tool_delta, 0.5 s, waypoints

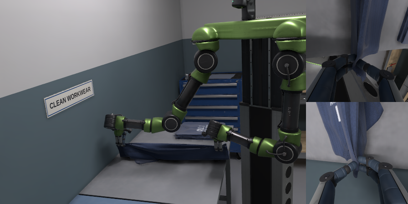R -252 695 1770, 5 94 33, -32 33 -89, 0, tips 0 -8 141, 12 9 144, -12 9 144. L 311 695 1586, 15 89 43, 28 -46 85, 0, tips 0 7 141, 12 -9 145, -12 -9 144. Base. Camera 805, -2 25 97, 100 9 0

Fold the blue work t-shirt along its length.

R502542519508498500500t500521488i500481491m500481490 L500456514498500500500t500479487i500520490m500520490 B500500500
